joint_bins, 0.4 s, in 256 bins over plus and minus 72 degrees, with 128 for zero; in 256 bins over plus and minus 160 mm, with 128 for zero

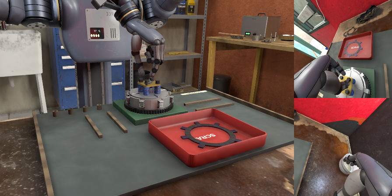R joints 111 70 -72 117 -102 106 -117, 461 -346 296, 0 0 -100, 92 -39 0, 96, tips 15 -12 123, 21 106 124, 4 106 125, -13 107 122, -28 104 102. L joints 120 9 -111 109 88 -94 137, 467 27 129, 0 0 -100, -74 -67 0, 6, tips 15 -32 125, 15 -61 126, 6 -44 74, -10 -40 66, -22 -39 60. Torso joints 519. Camera 1061 -232 268, -87 38 -31, 40 92 2

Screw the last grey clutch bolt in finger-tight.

128 128 128 128 128 128 128 255 128 128 128 128 128 128 128 128 128 128 128 128 128 128 128 127 127 128 127 128 128 130 17 128 128 128 128 128 128 128 128 128 128 128 128 128 128 128 128
